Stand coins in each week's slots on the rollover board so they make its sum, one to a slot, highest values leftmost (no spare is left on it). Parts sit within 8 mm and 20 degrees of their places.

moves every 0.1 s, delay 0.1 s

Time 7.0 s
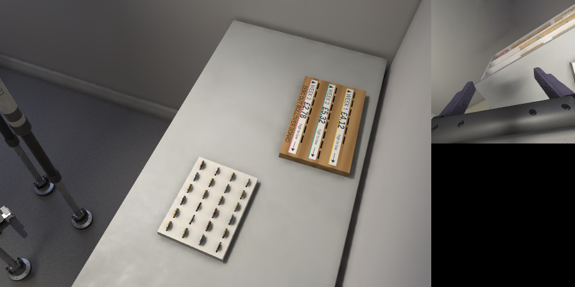C554 R396687322501600500566500576110e306643327

hold
B500501500
B501504501
B503508502
B505512503
B506516503
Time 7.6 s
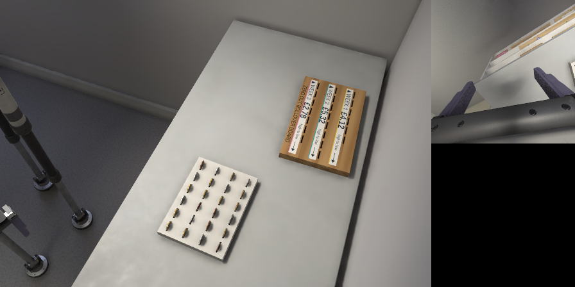C554 R397687323501600500565499576110e308643328

B507520504
B509523505
B510527506
B512530507
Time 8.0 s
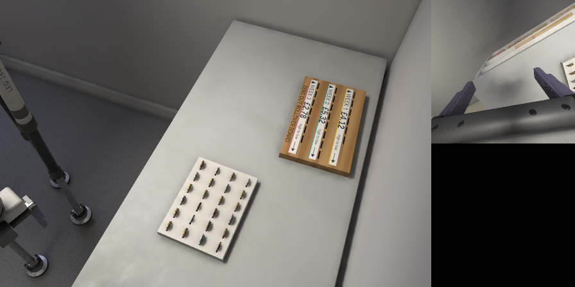C554 R406687328501600500565500576110e316643332

B512533508
B513536508
B514539508
B516541509
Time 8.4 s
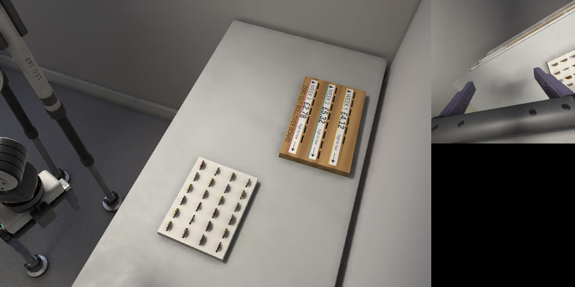C554 R419687336501600500563500578110e331643340

B516542510
B516544510
B517546510
B517547510
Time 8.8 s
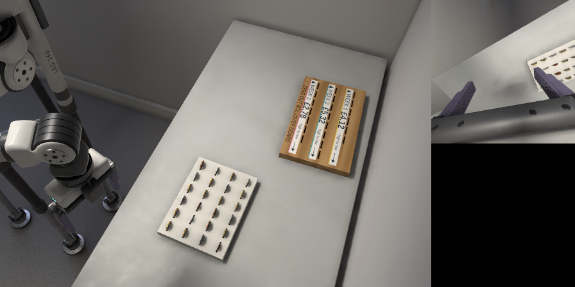C554 R440687350501600500561500579110e350643350

B518547511
B517547511
B517547511
B517547510
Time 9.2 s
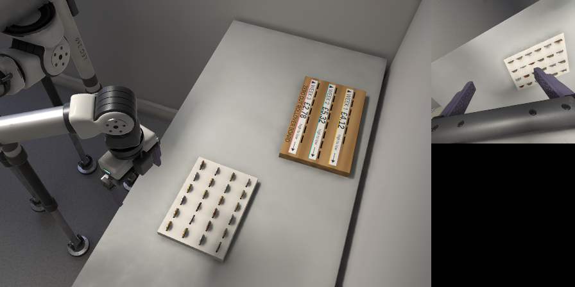C554 R461687364501600500558500581110e371643361

B518546510
B517545510
B516544510
B515542509
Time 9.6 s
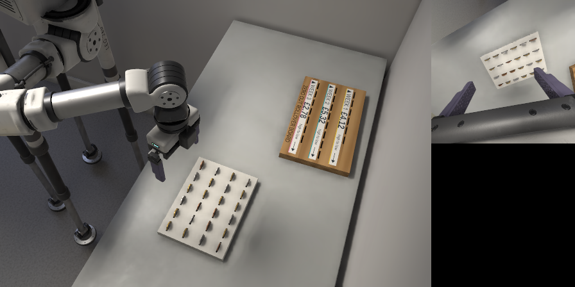C554 R479687377500600500556500583110e391643374

B515540509
B514537509
B513534508
B511531507
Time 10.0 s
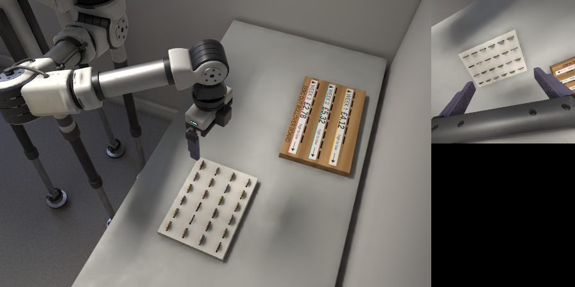C554 R498687393500600500554500584110e409643385

B510528506
B509525505
B508521505
B507518504
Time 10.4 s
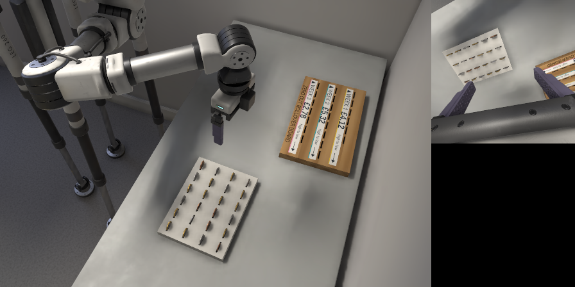C554 R509687402500600500552500585110e421643393

B505514503
B504510502
hold
B501502501
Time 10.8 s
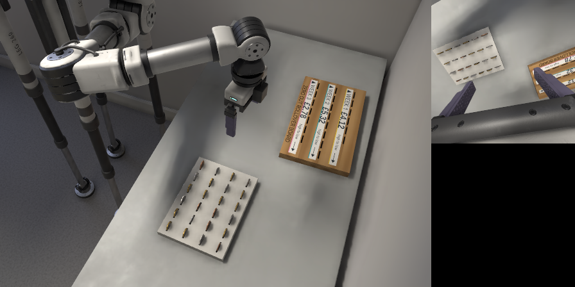C554 R517687408500600500551500586110e427643397

hold
hold
hold
hold
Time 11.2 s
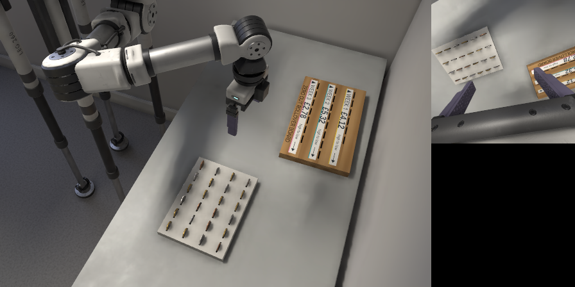C554 R517687409501600500551500586110e428643398

R499505497500509500460
R498510495500520500460
R497513494500534500460
R497513494500544500500
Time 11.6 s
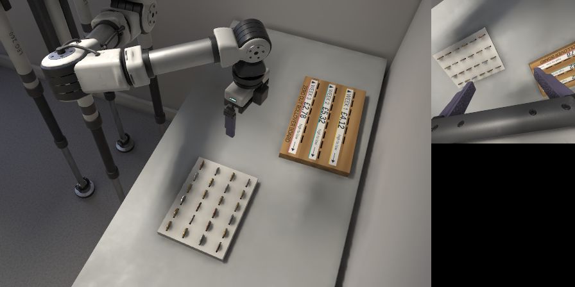C554 R517689408500600500562500579110e427643398

R497514494499549500460
R498514495499551500460
R498514495500551500460
R498513495500551499460e497500501
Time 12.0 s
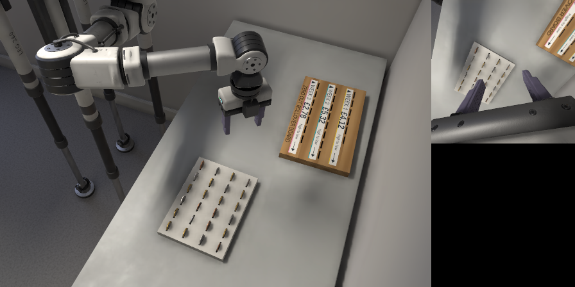C554 R516695405500600499597500524070e425639400

R498514495499551499460e497505499
R498514496499551500461
R498514496500551500500
R498513496500551499500e498505499
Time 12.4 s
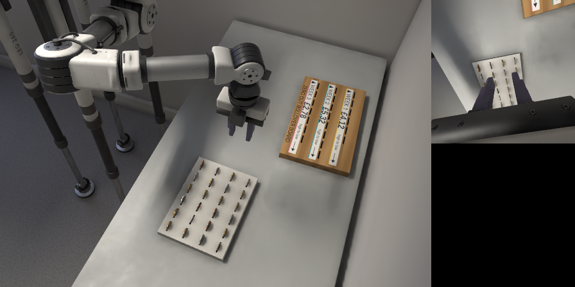C554 R515700403500600499593499462033e424639400

R498514496500551499500e498508498
R498515496500551500500e499504499
R498514496499551500500
R499513497499551500500
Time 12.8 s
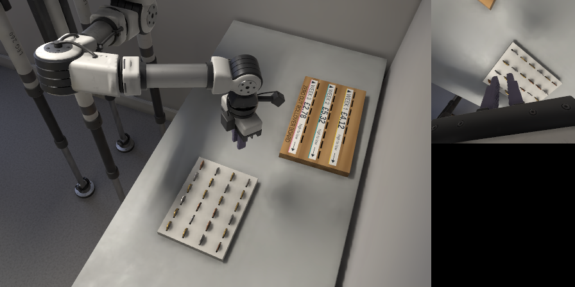C554 R514707401500600500536500407016e424640400

R499514497499551500500e500504498
R499515497500551500500e499511496
R498515497500551499500e499507498
R499514497499552499500e500497501
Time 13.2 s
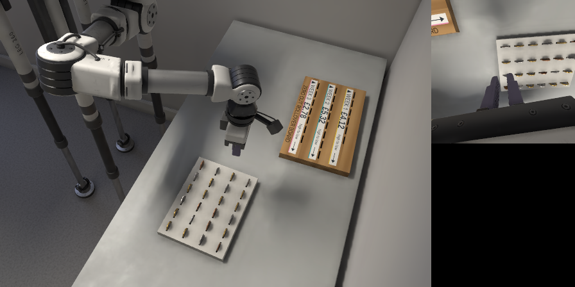C554 R513712400499600500466499406016e424641399

R498514498499552500500e502495501
R499514498500551500500
R499515498500551500500
R499515498500551500500e503499500
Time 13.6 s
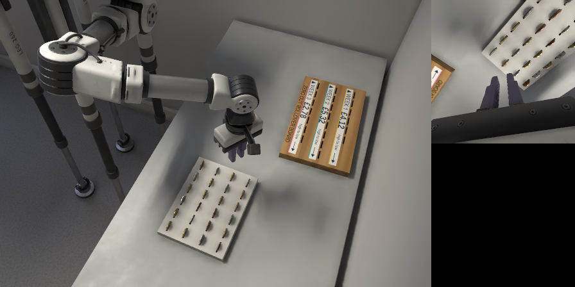C554 R513718399499600500412499453016e425640399

R499514498499549499500e499512497
R500514498499545499500e498514496
R500515498500535500500
R500514499500524500500
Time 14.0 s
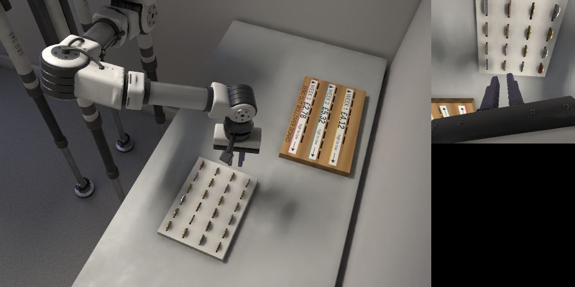C554 R512724398500600500402500519016e425643399

R500509500500512500500
hold
hold
hold
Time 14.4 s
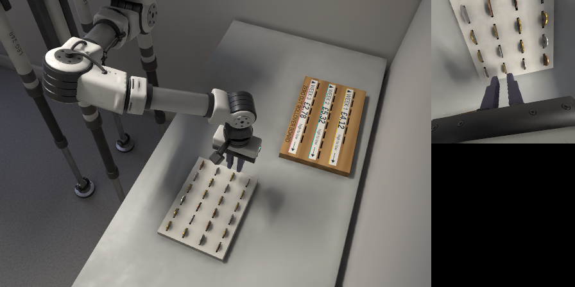C554 R512728398500600500409500541016e426644398

R499504500
R498509501
R498516501
R498518501
R499518501
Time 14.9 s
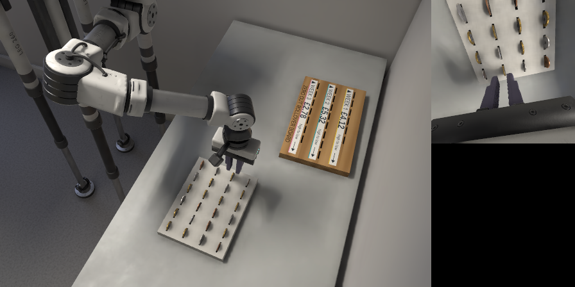C554 R512731398500600500409500540016e426645398

R500515501
R500513501
R500510500
R500506500
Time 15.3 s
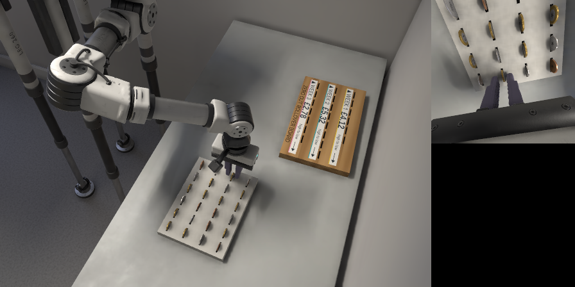C554 R511738399500600500409500540016e426649397

hold
hold
hold
R500500499500500500484
hold
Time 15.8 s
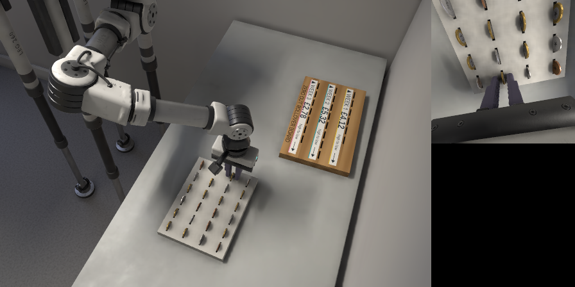C554 R511740399500600500409500540016e427649396

R500500500
hold
hold
hold
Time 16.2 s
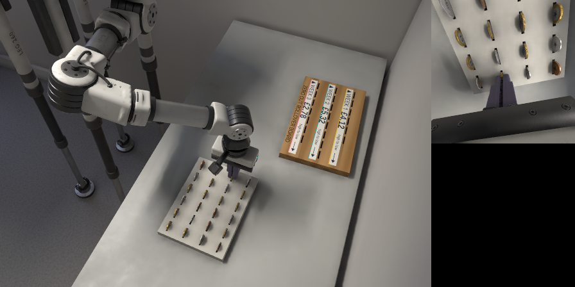C554 R511740399500600500409500540002e427650396

R500496500
R500490500
R503482503
R510475508
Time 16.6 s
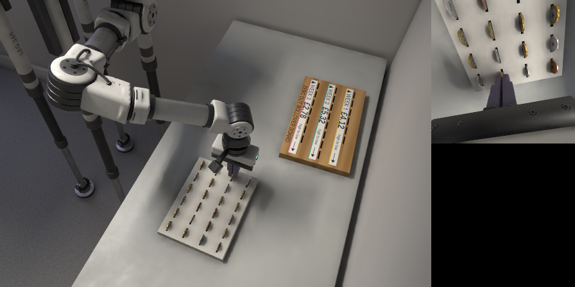C554 R511737399500600500409500540002e426648397

R522472517
R535474526
R543479533500499500500
R547484535
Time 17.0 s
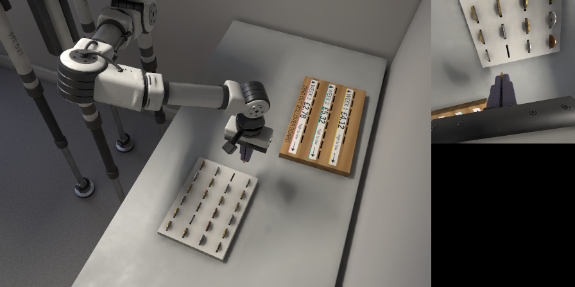C554 R522726407500600500408500540002e433643397

R548489536
R549492537500499500500e554502503
R549494537e553506505
R548496537e553505509
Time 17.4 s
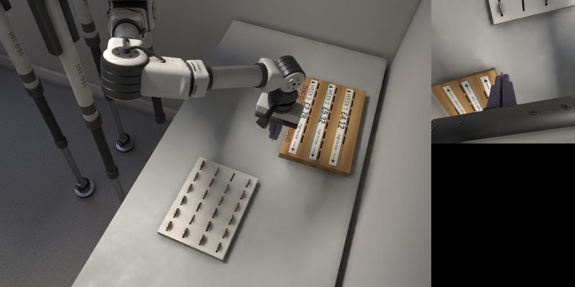C554 R542722421499600500408499539002e454642397

R548498537500499499500
R548499537
R548500537
R548501537500499500500
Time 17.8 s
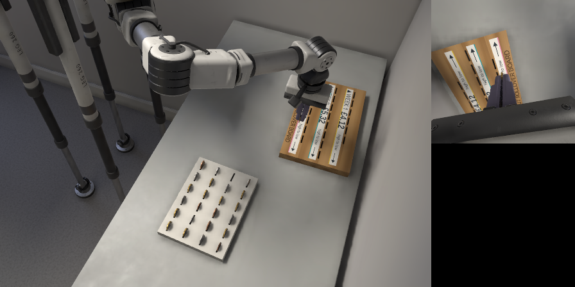C554 R561721437500600500407500538002e477644402

R548502537
R548503537
R548505536
R548507536500499499500
